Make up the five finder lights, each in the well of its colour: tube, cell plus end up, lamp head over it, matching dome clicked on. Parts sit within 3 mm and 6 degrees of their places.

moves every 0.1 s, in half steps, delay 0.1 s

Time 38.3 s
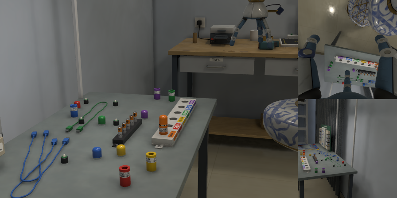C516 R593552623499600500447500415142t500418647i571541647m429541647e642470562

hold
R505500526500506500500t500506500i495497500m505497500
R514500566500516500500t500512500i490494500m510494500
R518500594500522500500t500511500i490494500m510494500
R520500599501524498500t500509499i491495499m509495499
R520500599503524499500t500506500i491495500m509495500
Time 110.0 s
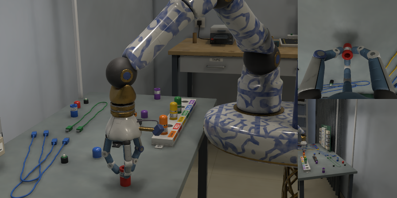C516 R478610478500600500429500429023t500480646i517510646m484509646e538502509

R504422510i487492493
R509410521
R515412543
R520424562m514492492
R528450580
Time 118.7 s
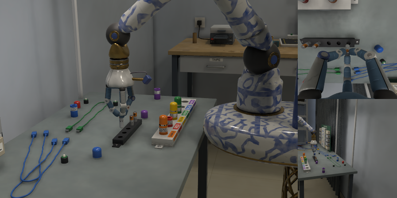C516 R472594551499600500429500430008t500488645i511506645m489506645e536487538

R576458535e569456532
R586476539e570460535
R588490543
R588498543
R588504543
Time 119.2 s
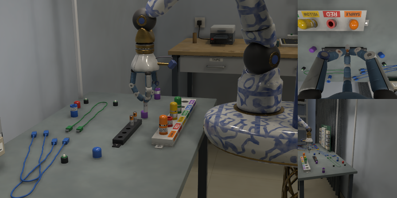C516 R493586561499600500429499430008t500488645i511506645m489506645e554475547

R586508539
R565514531
R542518519
R519514508
R506506502
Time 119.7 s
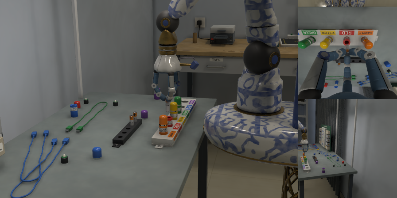C516 R510590569499600500429500430008t500488645i511506645m489506645e567471555

hold
hold
hold
R501516503
R503530503
R503532503
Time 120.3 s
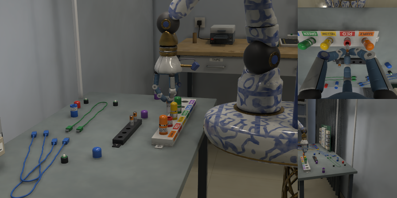C516 R510591569500600500429500430008t500488645i511506645m489506645e566472555

R502526501
R502532501
R500540500
R500536500
R500528500
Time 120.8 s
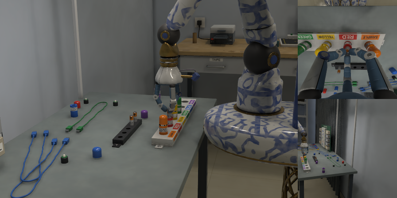C516 R510600569500600500429500430008t500488645i511506645m489506645e557474551

hold
R500504500
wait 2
Rt500508496i490494494m510495494
R500498500t500503498i497498498m504498498
Rt500499500i501500500m499500500
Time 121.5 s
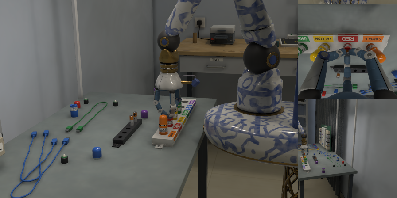C516 R510604569500600500429500430008t500488645i511506645m489506645e553475550

Rt500499500i501501500m499500500
Rt500498500i501501500m498501500
Rt500498500i502501500m498501500
Rt500494500i505503500m495503500
R500496500t500488501i510506501m490506501
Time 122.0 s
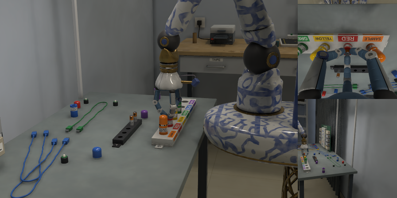C516 R510604569500600500429500430014t500485646i513508646m487507646e553475550

R498476499t500489501i510506501m490506501
R491454494
R470442477t500497500
R445442460i502501500m498501500
R424458448t500499500e482510469
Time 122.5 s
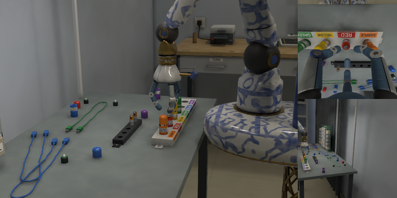C516 R507596567500600500429500430038t500473647i524514647m476513647e560473551

R415478439
R410492435
R410498435
R410502435
R408504434
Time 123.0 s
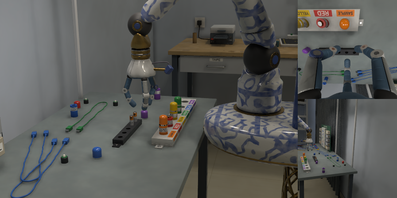C516 R486589552501600501429501430040t500472647i525514646m475514647e549479541

R409502437
R409502437e442548461
R408502434e442554461
R408502434e442558468
R410504435e441564474
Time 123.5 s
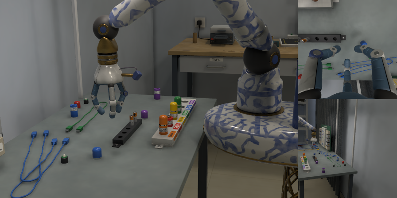C516 R462589534501600501429501430040t500472647i525515646m475514647e533491530

R409508437e439572480
R411520438e435584484
R414534441e435596491
R431560452e442598494
R450580464
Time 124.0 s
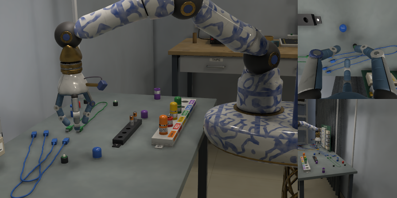C516 R439593518501600501429502430041t500472647i525515646m475514647e516512525

R471580482
R487564495
R497536501
R499514502
hold
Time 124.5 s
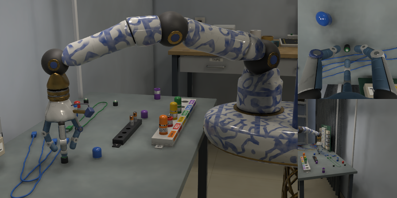C516 R432609513501600501428501430041t500472647i525515646m475514647e509528524

hold
R500498500
hold
hold
hold
R499518502t500505500i496497500m505497500
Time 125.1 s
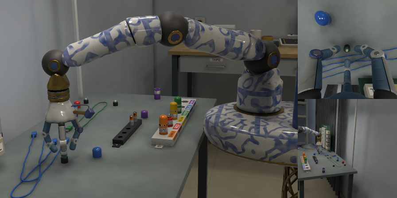C516 R431610513500600500428500430041t500472647i525515646m475514647e509528524

R499534502t500511500i491494500m510495500
R499534502t500512500i490494500m510494500
R499522502t500503499i496498499m504498499
Rt500506497i491495496m509495496
Rt500501500i499500500m501500500
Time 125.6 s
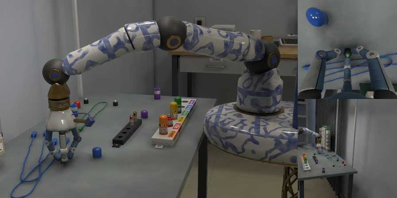C516 R431616513500600500428500430020t500482646i516509646m484509646e508531524

R500500500t500504499i495497498m505497498
Rt500508498i491495496m510494496
Rt500510496i487492493m514492493
R500494500m513493493
R502474501
R505450504m512493493
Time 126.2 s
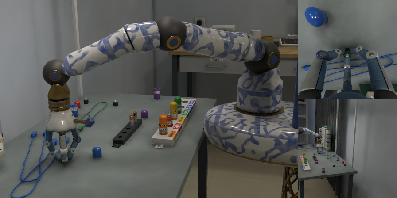C516 R431616513500600500428500430015t500484646i515508646m487508646e508531524

R519428512t500509495i487494493
R534418523
R552426536e549408501
R566442551e557408504
R576460557e559414509
